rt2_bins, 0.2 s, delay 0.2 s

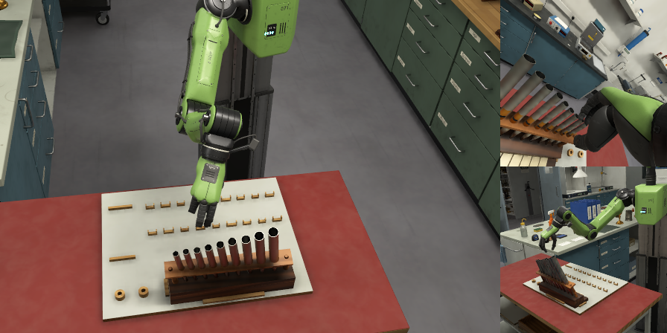R 613 -426 1197, -8 -15 -99, 84 -55 2, 28, tips 15 25 125, 24 68 126, 7 69 126, -10 40 66. Base. Camera 1409 -763 2167, -64 36 -68, 43 90 6

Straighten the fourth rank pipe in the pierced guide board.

0 143 144 127 134 126 136 180 128 128 128 128 128 128 128 128 128 128 128 128 128 128 128
